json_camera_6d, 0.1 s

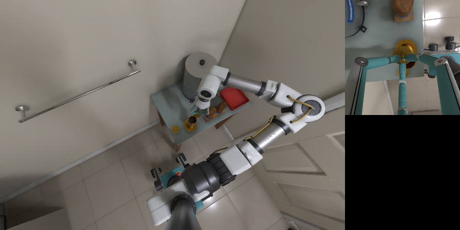R 157 -16 848, 1 35 94, -14 93 -34, 7, tips 0 -9 199, 9 5 199, -8 5 199. Base. Camera 985, 0 -36 -93
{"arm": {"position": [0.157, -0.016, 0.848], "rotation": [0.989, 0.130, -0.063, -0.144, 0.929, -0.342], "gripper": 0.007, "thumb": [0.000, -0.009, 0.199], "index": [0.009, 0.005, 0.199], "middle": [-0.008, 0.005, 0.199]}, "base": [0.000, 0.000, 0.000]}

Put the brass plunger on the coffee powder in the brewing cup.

{"arm": {"position": [0.136, 0.011, 0.854], "rotation": [0.990, 0.134, -0.054, -0.144, 0.926, -0.350], "gripper": 0.000, "thumb": [0.000, 0.001, 0.195], "index": [-0.004, -0.002, 0.193], "middle": [0.005, -0.003, 0.194]}, "base": [0.000, 0.000, 0.000]}
